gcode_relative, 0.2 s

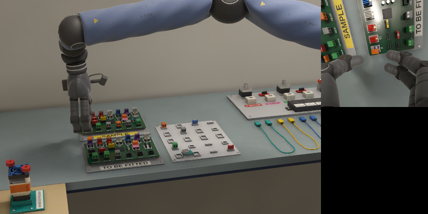R 989 76 81, -6 -5 -100, -51 86 -1, 43, tips 0 -33 167, 15 32 169, -15 32 169. Base. Camera 6 1234 774, 48 -78 -39, -85 -52 -1

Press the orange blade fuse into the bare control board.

G91 G1 X0.0 Y0.0 Z0.0 A0.0 B0.0 C0.0 S140.7
M100 (thumb) 0.0 -39.0 1.0
M100 (index) 0.0 33.5 0.7
M100 (middle) 0.0 33.8 1.3
